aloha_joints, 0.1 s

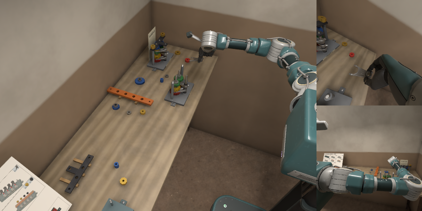R joints 48 72 -47 94 39 -96 110, 521 -522 145, 19 -1 -98, -4 -100 0, 8, tips 15 31 124, 16 63 125, 6 45 63, -10 42 57, -22 42 51. Torso joints 751. Base. Camera 311 543 924, 27 -62 -74, -92 -40 0
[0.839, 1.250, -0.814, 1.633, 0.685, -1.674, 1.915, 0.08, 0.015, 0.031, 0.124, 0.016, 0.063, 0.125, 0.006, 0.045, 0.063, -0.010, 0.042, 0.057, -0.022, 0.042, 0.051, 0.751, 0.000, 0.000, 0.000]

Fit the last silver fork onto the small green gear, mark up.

[0.863, 1.274, -0.802, 1.759, 0.707, -1.676, 1.901, 0.00, 0.017, 0.045, 0.119, 0.018, 0.048, 0.120, 0.006, 0.045, 0.063, -0.011, 0.043, 0.056, -0.022, 0.042, 0.051, 0.750, 0.000, 0.000, 0.000]
